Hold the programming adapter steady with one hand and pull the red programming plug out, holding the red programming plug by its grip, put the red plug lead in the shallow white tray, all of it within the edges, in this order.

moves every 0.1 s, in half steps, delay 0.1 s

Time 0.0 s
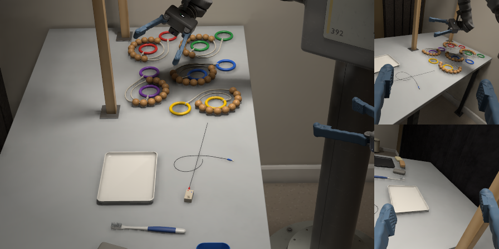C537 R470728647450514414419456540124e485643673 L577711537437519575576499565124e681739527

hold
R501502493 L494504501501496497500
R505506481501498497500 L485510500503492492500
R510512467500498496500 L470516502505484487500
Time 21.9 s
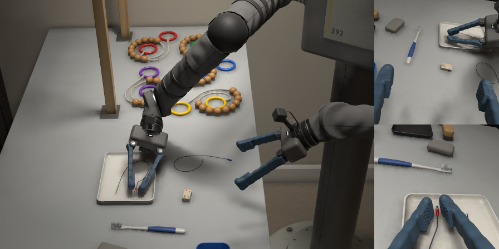C537 R458778551479544413406468507014e520684589 L523746535417556508510500599124e656693510

R501498502
R499482503
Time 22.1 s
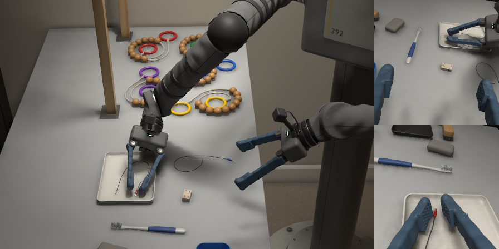C537 R458778551479544413406468507014e520684589 L523746535417556508510500599124e656693510

R501464506
R501442513501498502500
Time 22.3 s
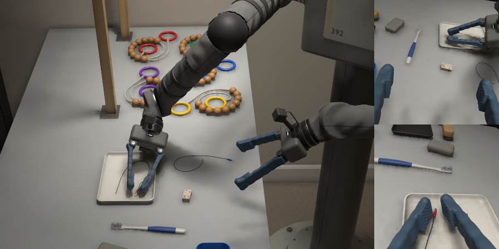C537 R458778552479544413406468507014e520683589 L523746535417556508510500599124e656693510

R504428520502498504500
R507414532503496507500
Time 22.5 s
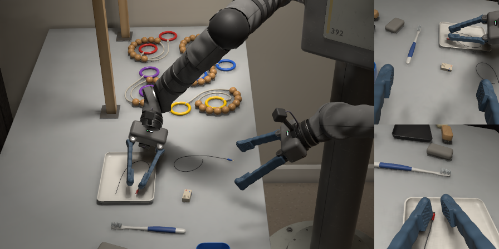C537 R458774552479544413406468507014e520680588 L523746536417556508510500599124e656693510

R513410540502494510540
R515414546503494512540
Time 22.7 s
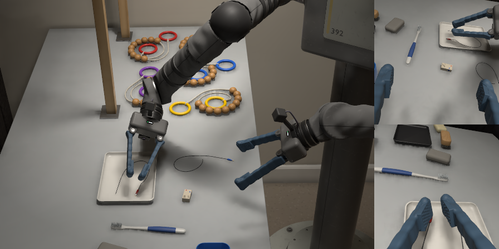C537 R459767554478544413406466506014e522675588 L523746536418556508510500599124e656693510

R513424547503494512540
R512440538502494510540
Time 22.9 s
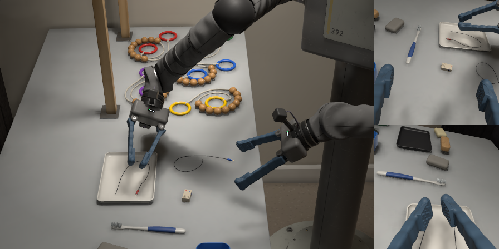C537 R460760558478544413407463504014e523669588 L523746536417556508510500599124e656693510

R508452529501494508540
R505470517500496504540
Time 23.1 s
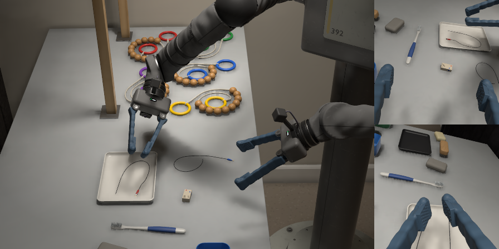C537 R461754562478544413408460503028e524665589 L523746536417556508510500599124e656693510

R502484510501498502527
hold
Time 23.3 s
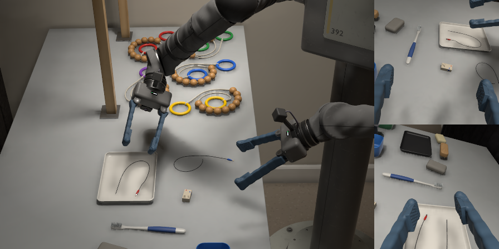C537 R461751563478544413409458502054e525663589 L523746536417556508510500599124e656693510

hold
hold
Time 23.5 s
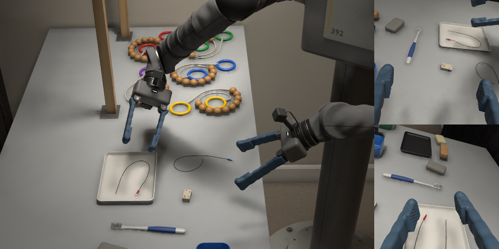C537 R461750564478544413409458501054e525662589 L523746536417556508510500599124e656693510

hold
hold
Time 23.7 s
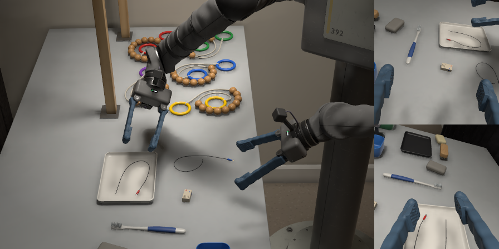C537 R461750564478544413409458501054e525662589 L523746536417556508510500599124e656693510

hold
hold
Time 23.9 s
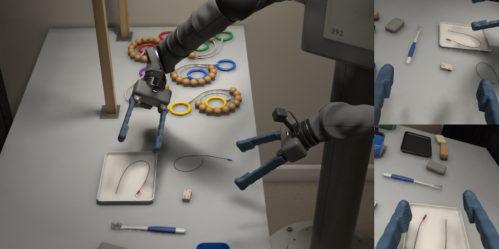C537 R461750564478544413409458501080e525662589 L523746536417556508510500599124e656693510

hold
hold
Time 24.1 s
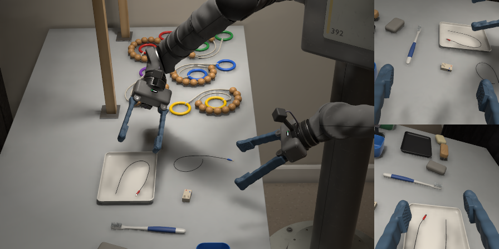C537 R461750564479544413409458501080e525662589 L523746536417556508510500599124e656693510

hold
hold
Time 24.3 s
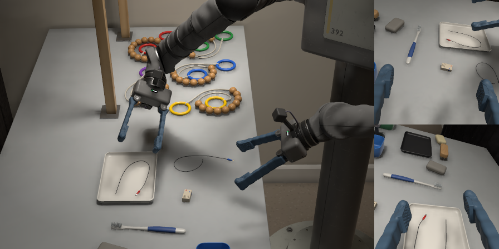C537 R461750564479544413409458501080e525662589 L523746536417556508510500599124e656693510

hold
hold
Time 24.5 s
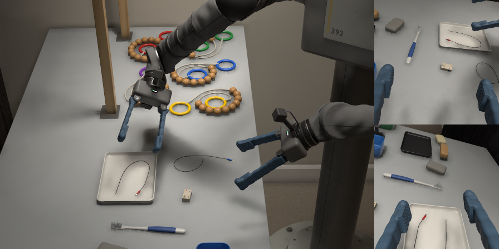C537 R461750564478544413409458501080e525662589 L523746536417556508510500599124e656693510

hold
hold
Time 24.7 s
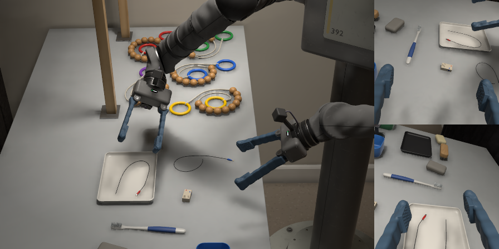C537 R461750564478544413409458501080e525662589 L523746536417556508510500599124e656693510

hold
hold
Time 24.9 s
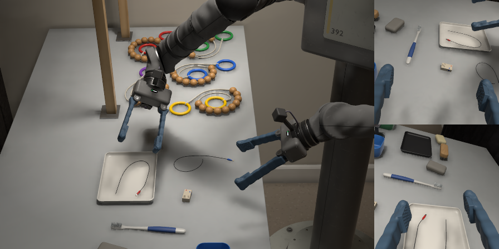C537 R461750564478544413409458501080e525662589 L523746536417556508510500599124e656693510

hold
hold
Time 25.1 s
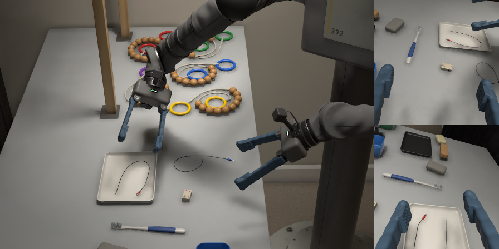C537 R461750564478544413409458501080e525662589 L523746536417556508510500599124e656693510

hold
hold
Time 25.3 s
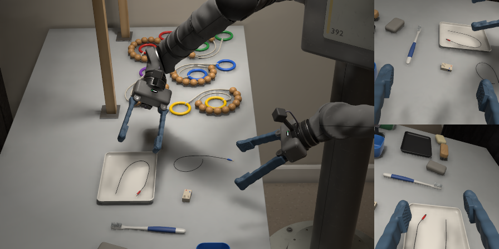C537 R461750564478544413409458501080e525662589 L523746536417556508510500599124e656693510

hold
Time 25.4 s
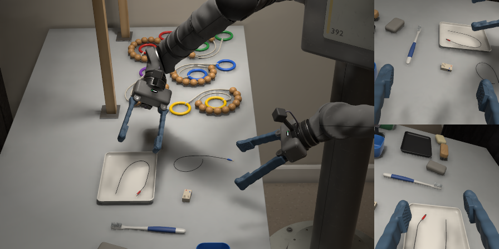C537 R461750564478544413409458501080e525662589 L523746536417556508510500599124e656693510

hold
hold
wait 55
done
